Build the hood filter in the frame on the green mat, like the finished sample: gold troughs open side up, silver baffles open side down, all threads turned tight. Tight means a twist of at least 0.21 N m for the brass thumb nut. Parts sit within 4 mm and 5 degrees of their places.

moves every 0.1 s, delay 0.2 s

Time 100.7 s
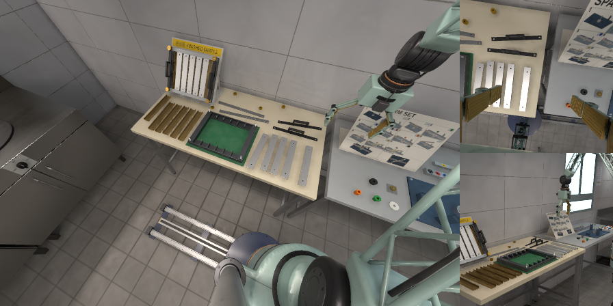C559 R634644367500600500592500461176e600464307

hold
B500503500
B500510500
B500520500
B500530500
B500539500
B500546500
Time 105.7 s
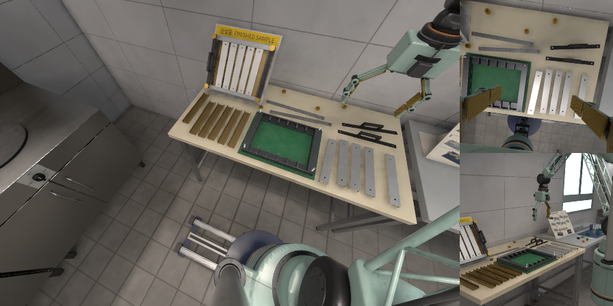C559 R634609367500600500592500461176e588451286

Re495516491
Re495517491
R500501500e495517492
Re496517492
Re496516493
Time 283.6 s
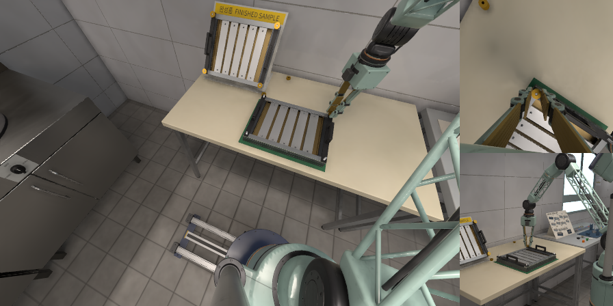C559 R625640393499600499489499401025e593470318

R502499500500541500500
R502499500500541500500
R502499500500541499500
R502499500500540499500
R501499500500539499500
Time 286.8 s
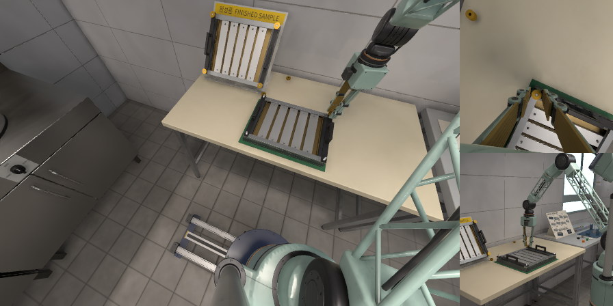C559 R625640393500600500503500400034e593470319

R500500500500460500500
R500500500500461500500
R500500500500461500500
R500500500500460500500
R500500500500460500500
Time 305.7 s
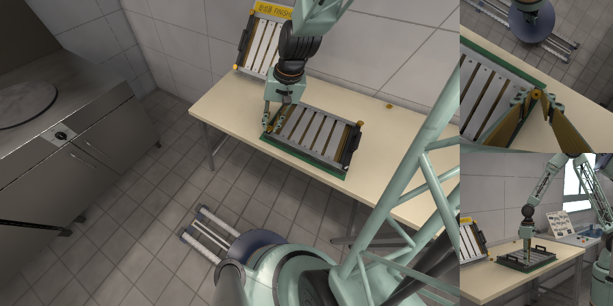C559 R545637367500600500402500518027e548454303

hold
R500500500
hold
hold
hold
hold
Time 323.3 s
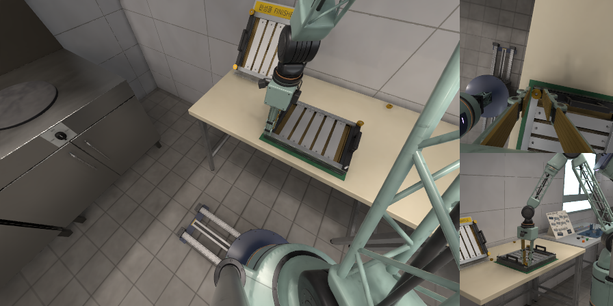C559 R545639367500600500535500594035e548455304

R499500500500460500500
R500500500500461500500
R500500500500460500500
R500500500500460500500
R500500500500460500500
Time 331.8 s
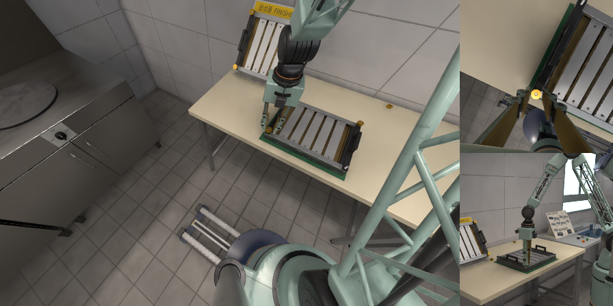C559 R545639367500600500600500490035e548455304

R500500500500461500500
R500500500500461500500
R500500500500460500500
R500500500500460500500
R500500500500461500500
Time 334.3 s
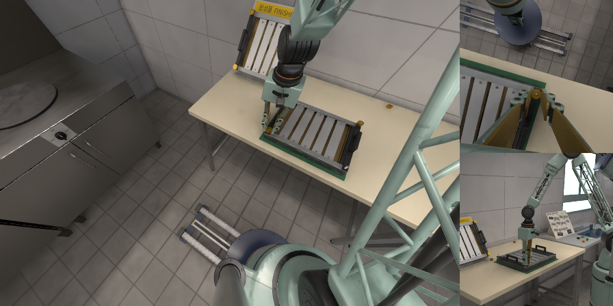C559 R545639367500600500409500541025e548455304

R500500500500528500500
R500500500500538500500
R500500500500540500500
R500500500500540500500
R500500500500539500500
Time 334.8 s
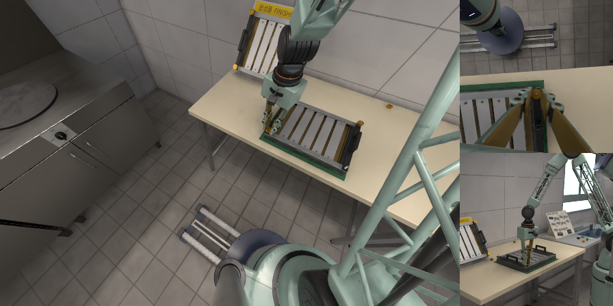C559 R545639367500600500440500580025e548455304

R500500500500539500500
R500500500500540500500
R500500500500540500500
R500500500500539500500
R500500500500539500500
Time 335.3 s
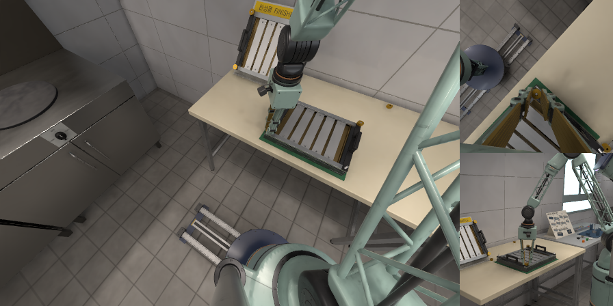C559 R545639367500600500511500599025e548455304

R500499500500540500500
R500499500500540500500
R500499500500540500500
R500499500500539500500
R500499500500539500500
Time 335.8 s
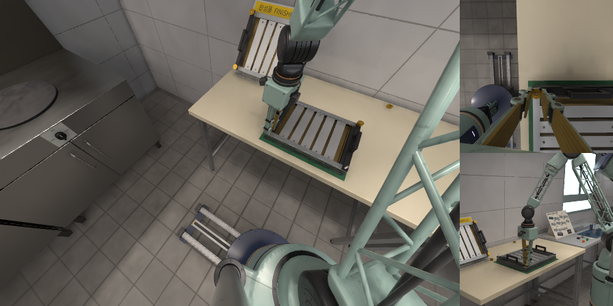C559 R545639367500600500576500564025e548455304

R500499500500540500500
R500499500500540500500
R500499500500540500500
R500499500500539500500
R500499500500539500500
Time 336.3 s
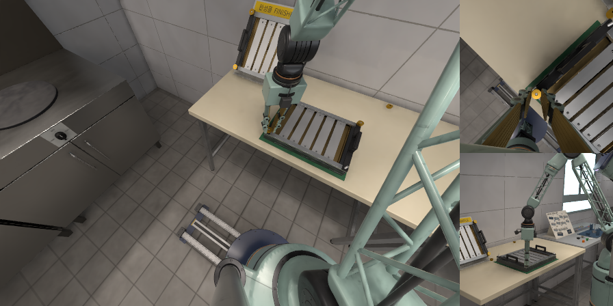C559 R545639367500600500600500495025e548455304

R500499500500540500500
R500499500500540500500
R500499500500540500500
R500499500500539500500
R500499500500539500500
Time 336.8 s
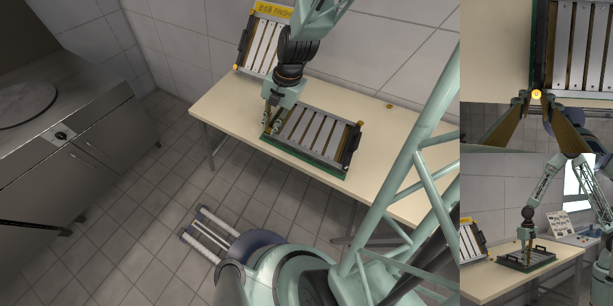C559 R545639367500600500569500428025e548455304

R500499500500540500500
R501499500500540500500
R501499500500540500500
R500499500500539500500
R500499500500539500500
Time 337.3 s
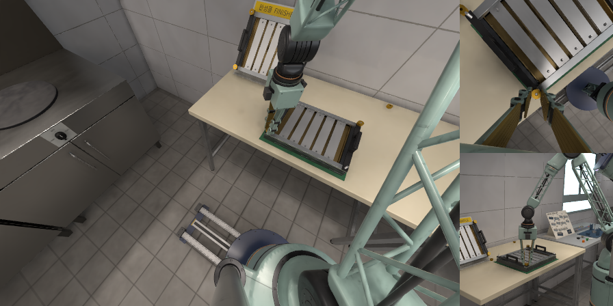C559 R545639367500600500501500400025e548455304

R500499500500540500500
R501499500500540500500
R501499500500539500500
R500499500500540500500
R500499500500540500500
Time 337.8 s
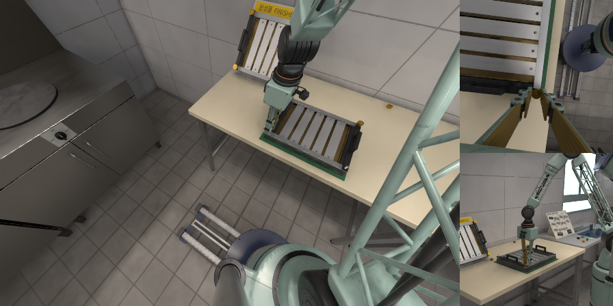C559 R545639367500600500432500426025e549455304

R500499500500533500500
R500499500500518500500
hold
hold
R500499499500500500510
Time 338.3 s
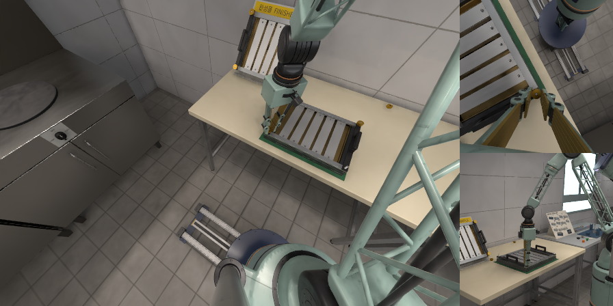C559 R545639367500600500406500465025e548455304

R500499499500500500509
hold
hold
R500500500500499500500
R500501500500493500500
R500502500500486500500
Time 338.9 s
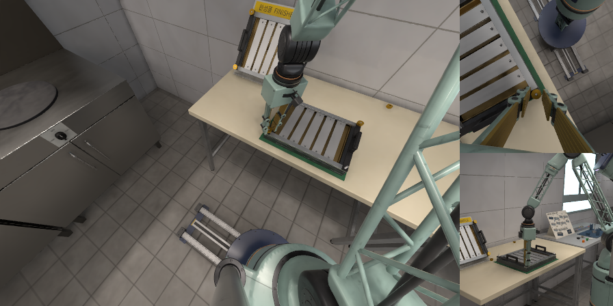C559 R545639367500600500407500464035e548455304

R500501500500475500500
R500501500500466500500
R500500500500461500500
R500500500500460500500
R500500500500460500500
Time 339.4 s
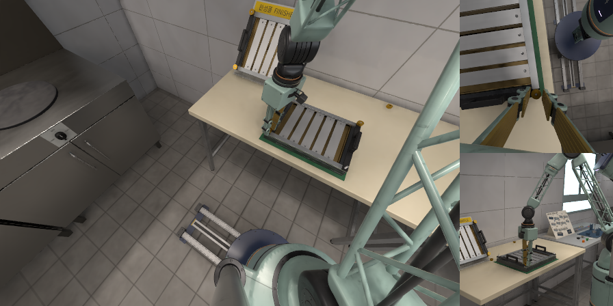C559 R545640367500600500436500424035e548455305

R500500500500460500500
R500500500500460500500
R500500500500461500500
R501500500500461500500
R500500500500460500500
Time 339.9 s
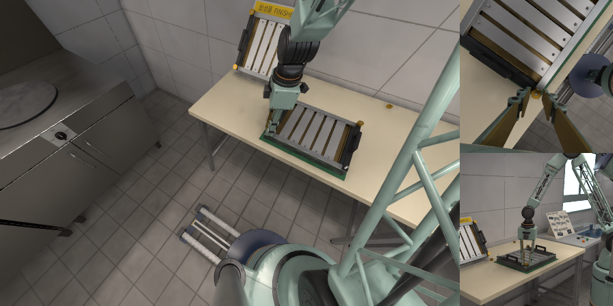C559 R545640367500600500506500400035e548455305

R500500500500460500500
R500500500500460500500
R500500500500460500500
R500500500500461500500
R500500500500461500500
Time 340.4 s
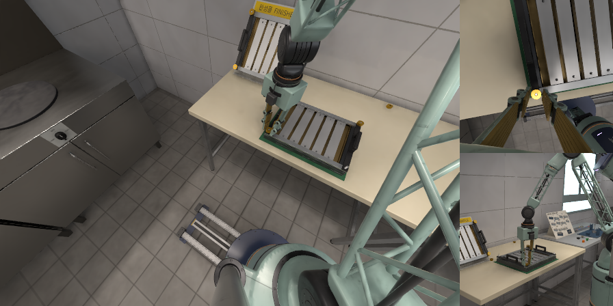C559 R545640367500600500573500432035e548455305

R500500500500460500500
R500500500500460500500
R500500500500460500500
R500500500500461500500
R500500500500461500500
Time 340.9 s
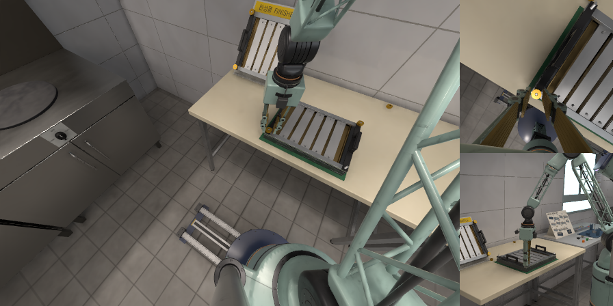C559 R545640367500600500600500501035e548455305

R500500500500460500500
R500500500500460500500
R500500500500461500500
R500500500500461500500
R500500500500461500500
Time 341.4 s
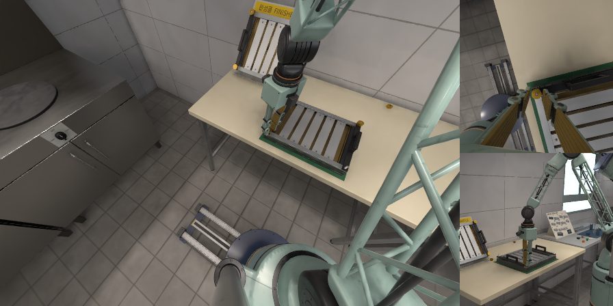C559 R545640367500600500572500569035e548455305

R500500500500474500500
R500500500500490500500
hold
R500500500501500500482
hold
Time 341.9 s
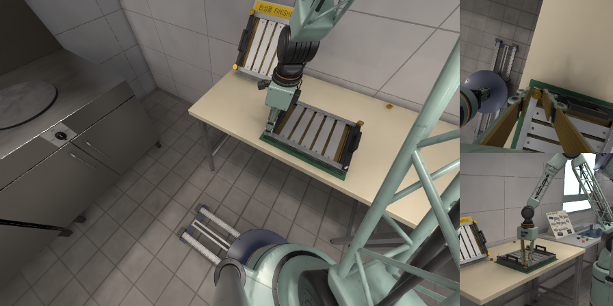C559 R545640367500600500541500591035e548455305

R500500500500501500500
hold
R500500500500501500500
R500500500500514500500
R500500500500530500500
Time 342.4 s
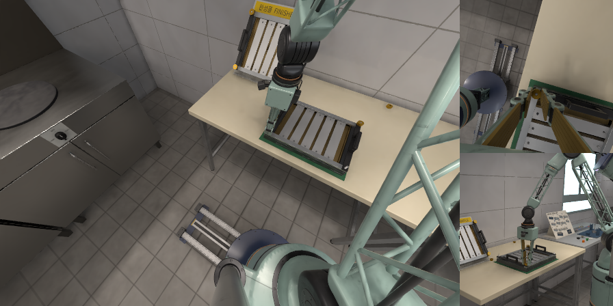C559 R545640367500600500541500591025e548455305

R500500500500539500500
R500500500500540500500
R500500500500540500500
R500500500500541500500
R500500500500541500500
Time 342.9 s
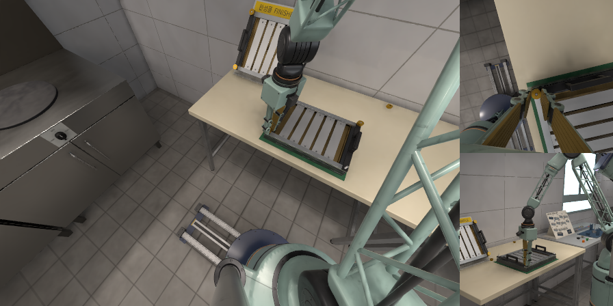C559 R545640367500600500589500545025e548455305

R500500500500540500500
R500500500500540500500
R500500500500540500500
R500500500500540500500
R500499500500540500500
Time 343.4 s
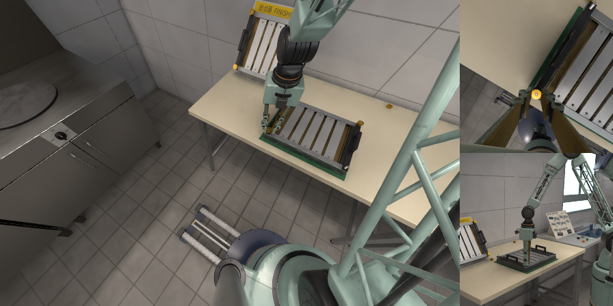C559 R545640367500600500595500470025e548455305

R500499500500541500500
R500499500500541500500
R500499500500540500500
R500499500500540500500
R500499500500540500500
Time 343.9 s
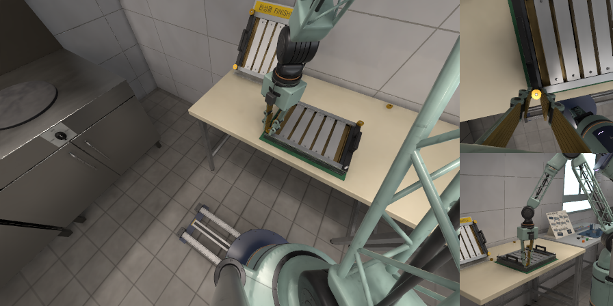C559 R545640367500600500547500412025e548455305

R500499500500541500500
R500499500500541500500
R500499500500540500500
R500499500501533500500
R500499500501525500500
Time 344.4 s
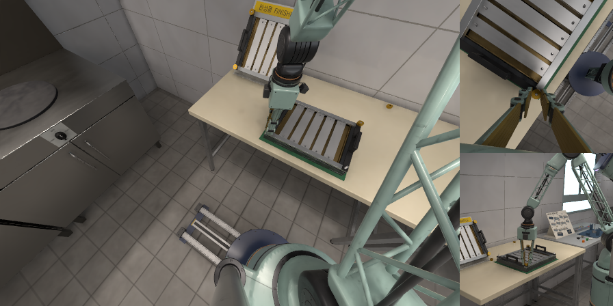C559 R545640367500600500473500404025e548455305

R500499500500521500500
R500499500500520500500
R500499500500519500500
R500499500500520500500
R500499500500520500500
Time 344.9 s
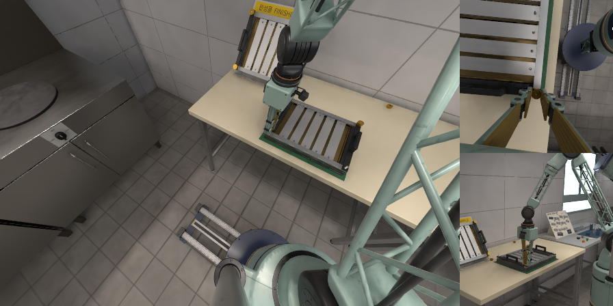C559 R545640367500600500436500423025e548455305

R500499500500520500500
R500499500500516500500
R500499500500511500500
R500500500500498500500
hold
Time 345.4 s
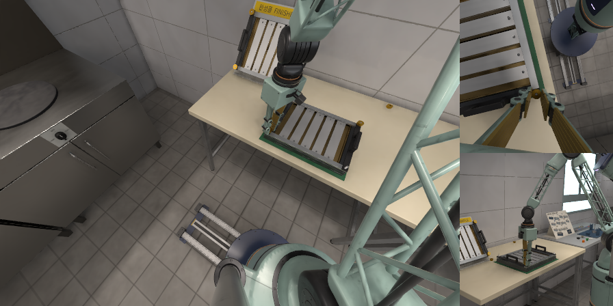C559 R545640367500600500417500445026e548455305

hold
hold
hold
R500500500500505500500
R500500500500511500500
R500500500500514500500
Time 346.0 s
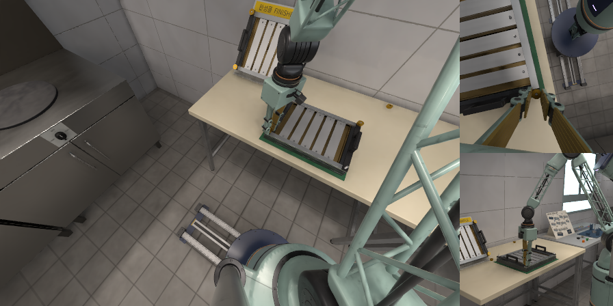C559 R545640367500600500418500443026e548455305

R500500500500513500500
R500500500500508500500
R500500500500504500500
hold
hold
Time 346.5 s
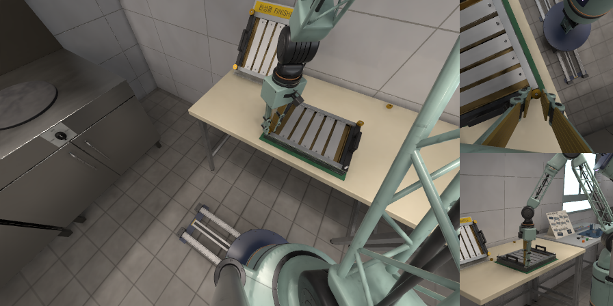C559 R545640367500600500410500456027e548455305

hold
hold
R500501500
hold
hold
R500500500500500500500
hold
hold
hold
R500500500500500500510
R500500500500500500507
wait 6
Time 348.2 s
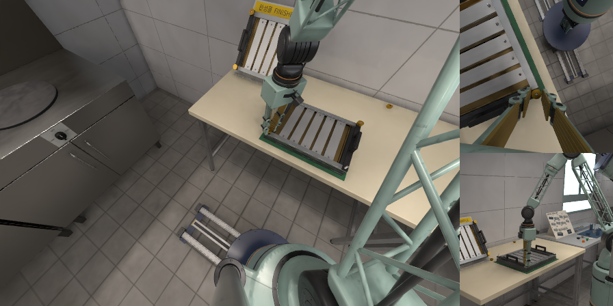C559 R545640367500600500410500457034e548455305

R500496500
R502486500500501500500
R509480502500498500506
R526481508500489500500
R541488513500482500500
R549493515500480500500
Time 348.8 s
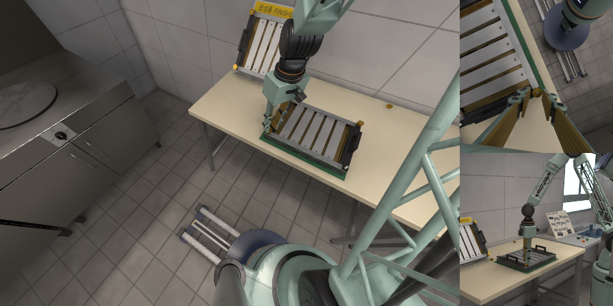C559 R548634368500600500411500454035e551452300

R551496515500479499500
R553498516500479499500
R553498515500479498500
R553499515500479498500
R552499515501479498500
